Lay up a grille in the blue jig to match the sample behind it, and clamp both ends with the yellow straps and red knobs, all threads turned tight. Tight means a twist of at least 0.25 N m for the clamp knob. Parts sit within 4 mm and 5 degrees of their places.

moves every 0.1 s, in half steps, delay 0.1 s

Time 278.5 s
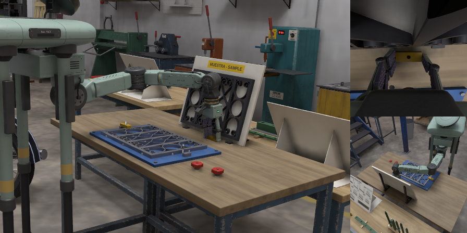C512 R547623722510599506556500417061e458567754

R500462498
R493440489
R488430474e498462492
R474440446500498500500e500460490
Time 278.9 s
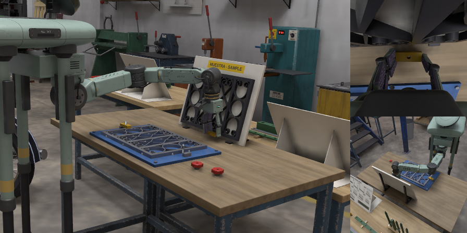C512 R546614720510599506556500417061e458562753

R462456420e500468490
R452478404500498500500e504480489
R447492393e511486485
R445498389500498502500e516488480
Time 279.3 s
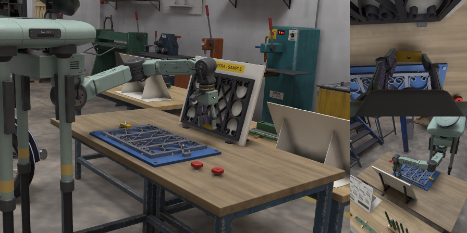C512 R537606702511599507557499418061e459556751

R445500389498496502500e523488472
R444502387e526490468
R445500391500498500500e529490463
R445500389500498500500e533488454
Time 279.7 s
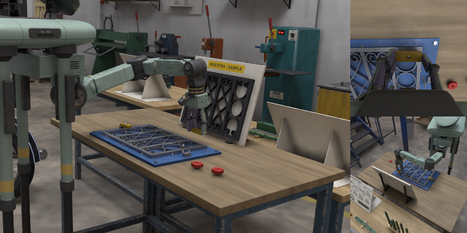C512 R525606678510599507559500419061e464554744

R447500391e535488447
R456504412498498500500e529492455
R467506436e523498464
R482510463e514500479
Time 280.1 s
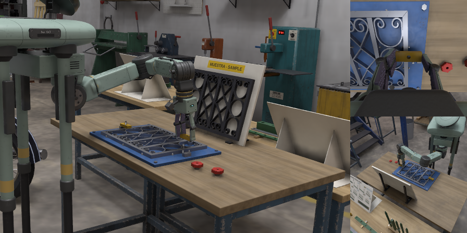C512 R514607657510599507560500420061e471552734

R495510487
hold
hold
hold
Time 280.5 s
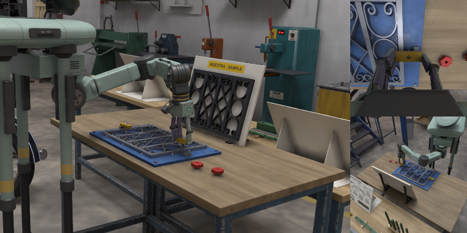C512 R513608654510599507560499420061e471552733

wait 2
R500502500
R500504500502498500500
R500506500
R500508500
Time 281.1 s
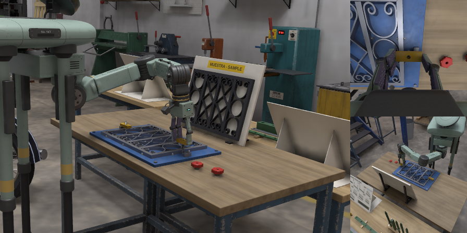C512 R513609654510599508561500421061e472552733

R500508500
R500508500
R500508500
R500510500
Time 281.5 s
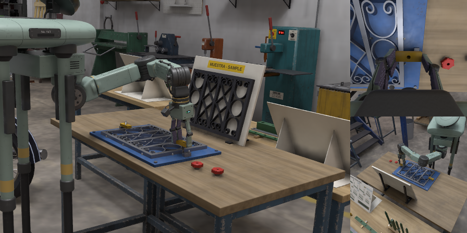C512 R513611654510599508561500421061e472553733

R500510500
R500510500
R500510500
R500510500
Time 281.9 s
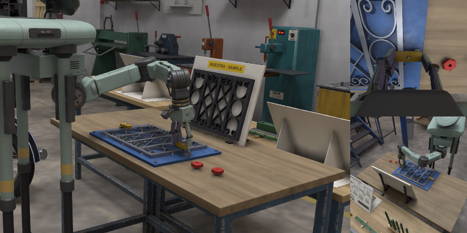C512 R513614654510599508561500421061e472554733

R500508500
R500508500
R500508500
R500508500
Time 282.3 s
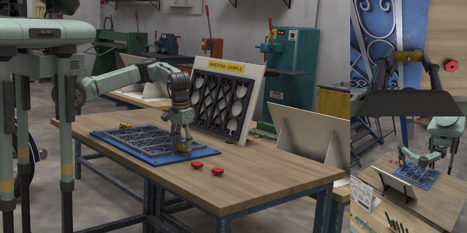C512 R513616654510599508561500421061e472556733

R500506500
R500504500
hold
hold
R500502500500500500510
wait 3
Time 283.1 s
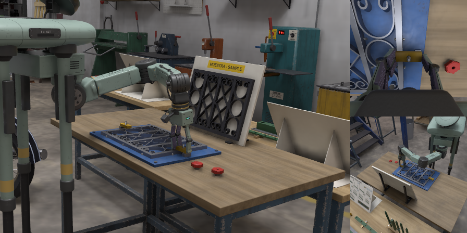C512 R513617654510599507561500421061e473556733

hold
hold
hold
hold
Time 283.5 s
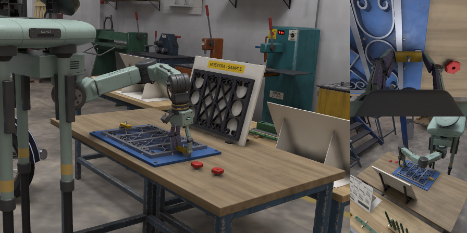C512 R513617654510599507561500421071e473556733

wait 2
R500484500
R500470498
R506462489498496500500e501482487
R512464473497492503500e508480474
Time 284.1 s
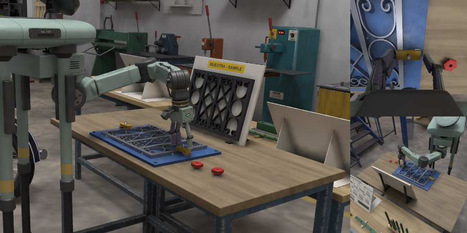C512 R513612653510599507562499422072e472554732

R524474443495484505500e525488445
R537484416493476506500e538500420
R541496401493474508500e542510405
R543506400492472508500e538514403
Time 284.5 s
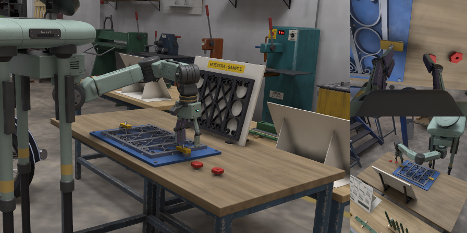C512 R520608637504600504573500432071e480553716

R534516421493478506500
R524522443495484503500
R514520470
R506516490498496498500
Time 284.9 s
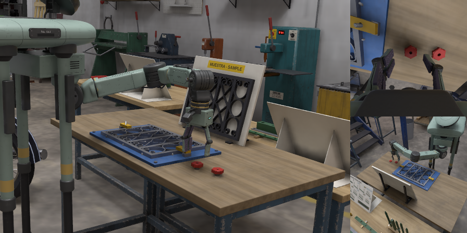C512 R526611624499600501581501442071e484557703

hold
R500504500
hold
R500500500
hold
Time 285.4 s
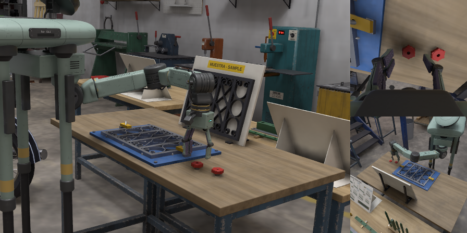C512 R526613623500600500582500443072e484558703

hold
R500500500500500500477
hold
hold
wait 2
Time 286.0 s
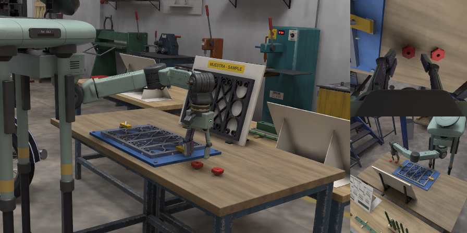C512 R526613623500600500582500443052e484558703

hold
R500504500
R500514500
R500524500
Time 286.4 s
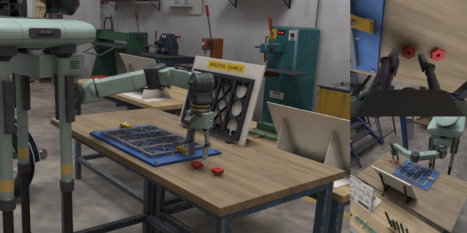C512 R526613623500600500582500443048e484558703

R500530500
R500530500
R500526500
R500518500e500502500
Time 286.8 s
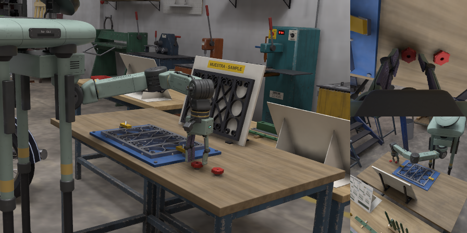C512 R526619623500600500582500442048e485562704

R500512500
hold
hold
hold
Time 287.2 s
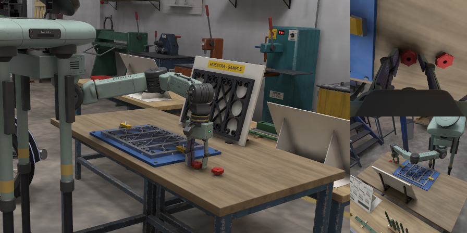C512 R526622623500600500582500443049e485562704

R500500500500500500460
R500500500500500500460
R500500500500500500460
R500500500500500500460
R500500500500500500490
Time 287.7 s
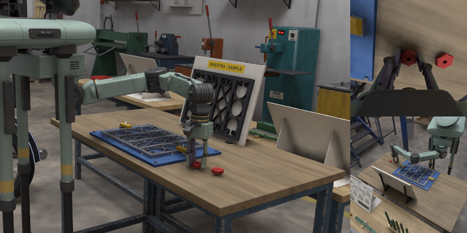C512 R526622623500600500582500443038e485562704

R500500500500500500490
R500500500500500500490
hold
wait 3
R500482500
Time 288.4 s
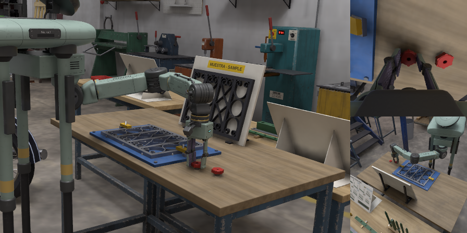C512 R526622623500600500582500443037e485562704

R498462502
R496442511500496500500
R491434525500490500500
R480442549500486500500e479462546
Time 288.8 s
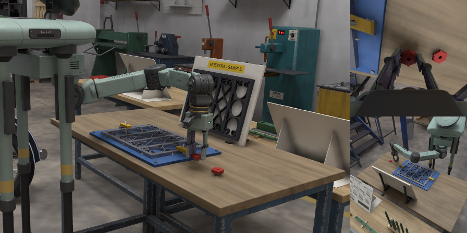C512 R525611626500600500584499445037e483557706

R470458576500484502500e471466572
R462478598500482502500e462478595
R458494606500482502500e457490600
R463502590500484502500e457494585
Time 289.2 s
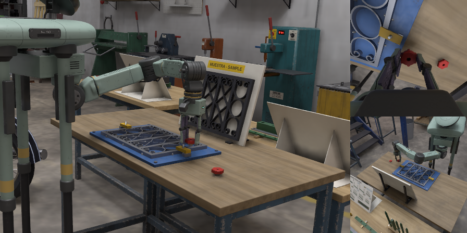C512 R517605645501600499590499457037e475551725

R472506568502490502500
R486510538502494502500
R495512513
hold
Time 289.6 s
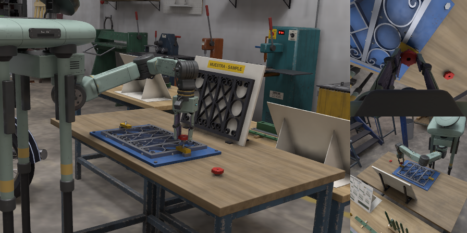C512 R514606655500600500592500462037e471552734

R500502500
hold
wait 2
R500502500
R500504500
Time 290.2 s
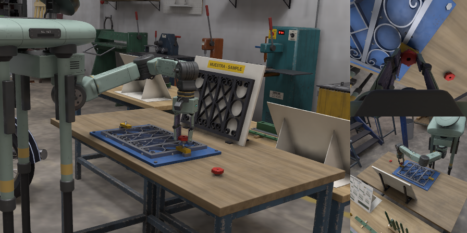C512 R514607655500600500592500461037e471552734

R500508500
R500510500
R500510500
R500508500
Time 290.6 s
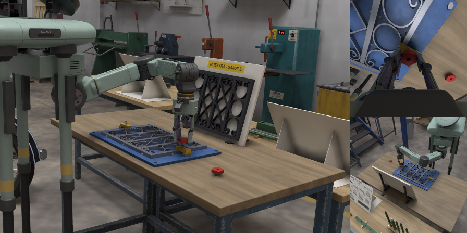C512 R514609655500600500592500461037e471553734

R500510500
R500510500
R500508500
R500506500
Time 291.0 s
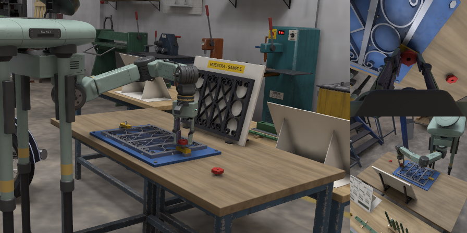C512 R514611654500600500592500461037e471554734

hold
R500502502
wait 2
R500502502500504500500
R500504502500508500500
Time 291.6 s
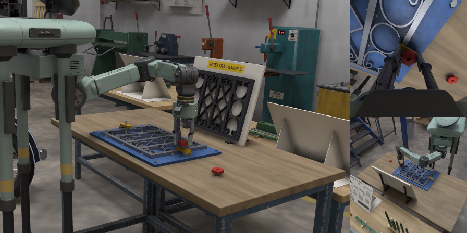C512 R514611654500600500592500460037e471554734

R500504502500520500500
R500504502500536500500
R500504502500564502500e504516501
R500504502500588502500
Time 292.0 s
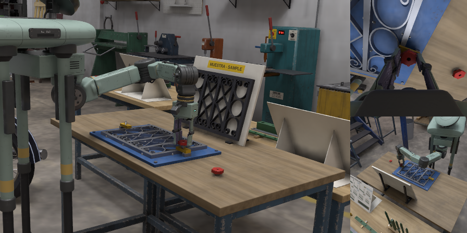C512 R514611654500600500577500436037e472556734

R500504502500600500500e504518501
R500504502500604500500
R500504502500604500500
R500504502500604500500e506522499
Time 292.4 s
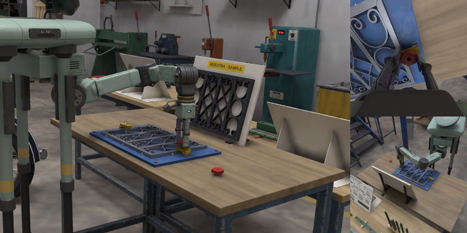C512 R514611654500600500513500401037e473561735

R500504502500604500500
R500502502500604500500e504516499
R500502502502604500500
R500502500502604500500
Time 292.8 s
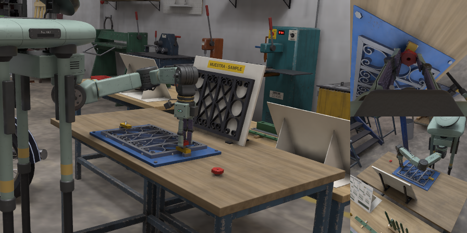C512 R514611654500600500439500420037e474565734

R500502502500602500500e504518499
R500502502500606500500e500502500
R500502502502604500500e496482501
R500502502500604500500e498490500
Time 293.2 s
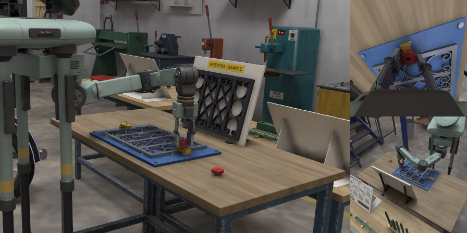C512 R514611654500600500401500486037e474565734

R500502500500602500500
R500502500500602500500e503512497
R500502500500602500500
R500502500500602500500e497488503
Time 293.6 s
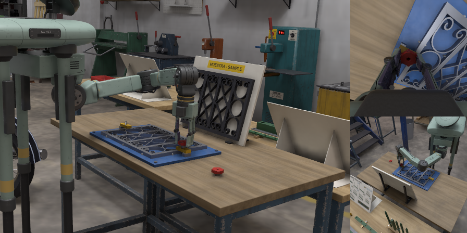C512 R514611654500600500419500558037e474568734

R500502502500602500500e496480501
R500502502500602500500
R500502500500602500500e502510500
R500502500500602500500
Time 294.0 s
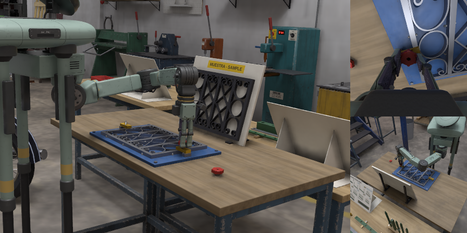C512 R514611654500600500483500599037e474566734

R500502500500602500500e498490500
R500502500500602500500e496482501
R500502502500600500500
R500502502500598500500e502510500
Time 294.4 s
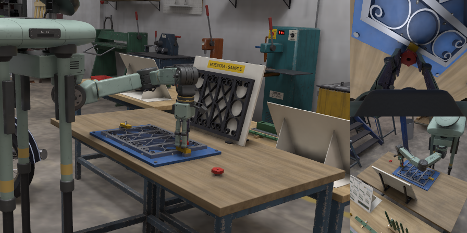C512 R514611654500600500556500583037e474566734

R500502500500576500500
R500502500500548500500
R500502500500524500500
hold
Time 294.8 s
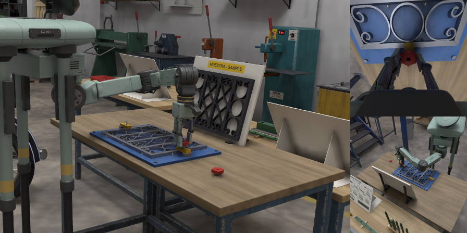C512 R514611654500600500584500554037e474567734

hold
R500502502500496500511
R500502502500492500500
R500502500500480500500
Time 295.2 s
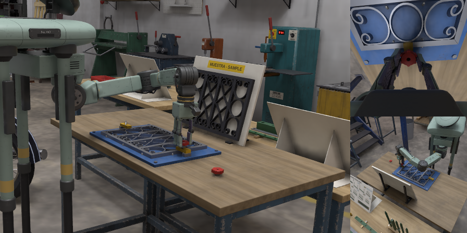C512 R514611655500600500583500556042e474567734

R500500498500464500500
R500500500500432500500e498488500
R500500500500406500500
R500500500500394500500e496482501
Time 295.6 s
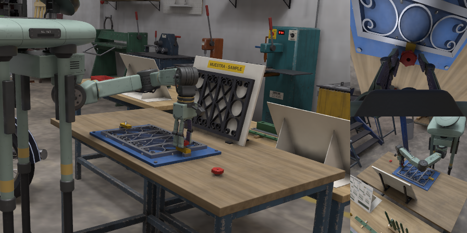C512 R514611655500600500548500587048e474566734

R500500500500390500500e494476501
R500498500500390500500
R500500500500392500500e494478501
R500500500500390500500
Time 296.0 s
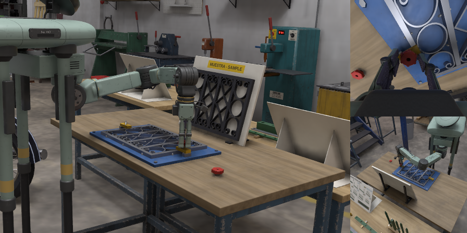C512 R514611654500600500470500595048e473561735

R500500500500390500500e494476499
R500500500500392500500
R500498500500392500500e494476499
R500500502500390500500
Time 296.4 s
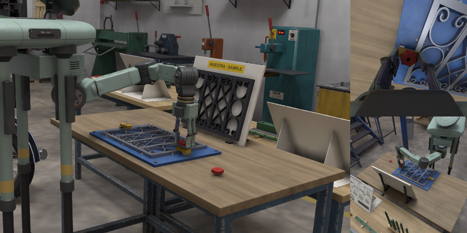C512 R514611654500600500409500542048e472556734

R500500500500392500500e491470498
R500500500500394500500
R500500500500390500500
R500500500500390500500e500500500
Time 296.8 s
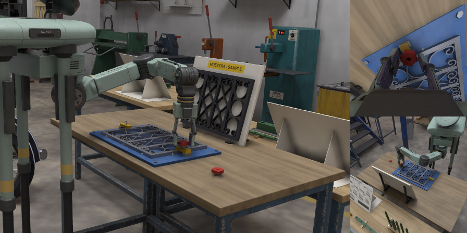C512 R514611655500600500408500462048e470551734

R500500500500392500500
R500500500500392500500
R500500500500390500500e502504500
R500500500500392500500
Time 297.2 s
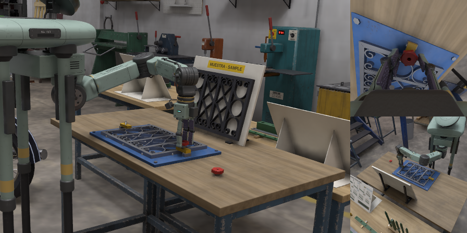C512 R514611655500600500465500406048e470551734

R502500500500392500500e502504500
R500500500500392500500e502506500
R500500500500390500500
R500500500500392500500e500496498
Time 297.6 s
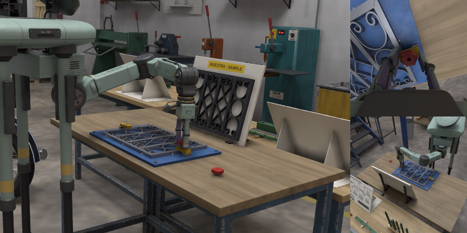C512 R514611655500600500545500411048e470551734

R500500500500398500500e502504500
R500500500500420500500
R500500500500450500500
R500500500500476500500
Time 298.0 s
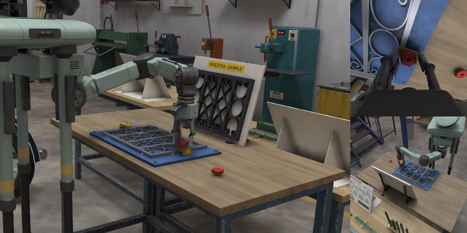C512 R514611655500600500587500451048e470550734

hold
hold
R500500500500504500460
R500500500500508500460
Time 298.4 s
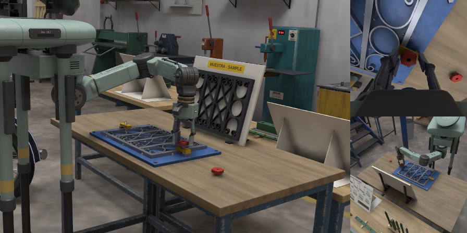C512 R514611655500600500588500453048e470550734

R500500500500520500460
R500500500500536500460
R500502500500566500490
R500502500500594500490e506518501
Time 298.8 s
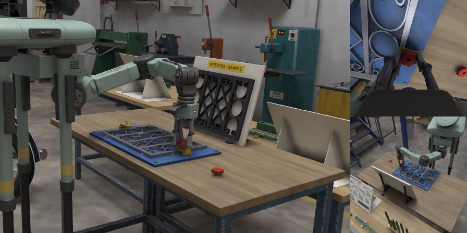C512 R514611655500600500571500430037e471553734

R500500500500608500490
R498500500500608500500
R498500500500608500500e505522503
R498500500500608500500
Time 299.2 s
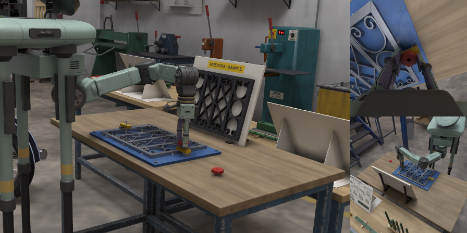C512 R514611654500600500498500400037e472558734

R498500500500608500500
R498500500500610500500e504520501
R498500502500608500500
R498500502500610500500e502516502
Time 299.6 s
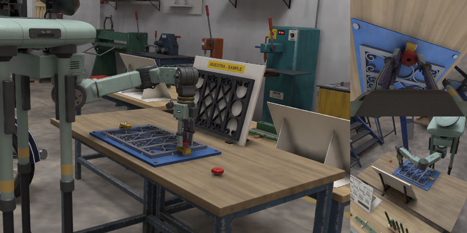C512 R514612654500600500426500433037e474563734

R498500502500610500500
R498500502500606500500
R498500502500608500500e502518502
R501500504500610500500
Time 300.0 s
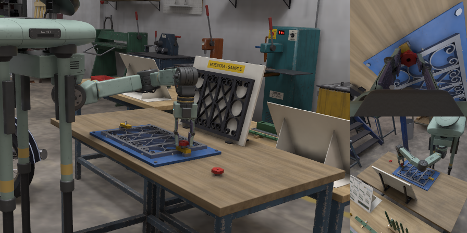C512 R514612654501600500400501508037e474567734

R501500504500612500500e496484501
R501500504500608500500e495480503
R501500504500608500500e500494498
R503500503502608500500
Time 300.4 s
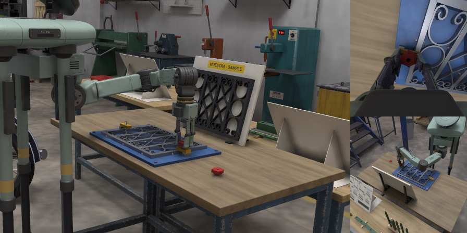C512 R514612654500600499438501578037e474566735

R502500502500610500500e503512497
R502500502500608500500e498486500
R502500502500610500500e496480501
R502500502500610500500
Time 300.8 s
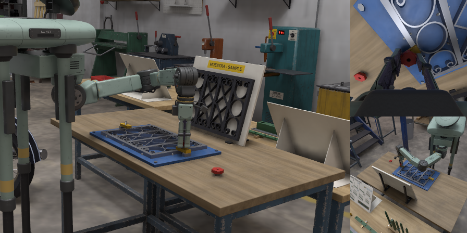C512 R513612654500600499516501599037e474566735

R502500502500608500500e503512497
R502500500500602500500
R502500500500580500500
R502500500500548500500
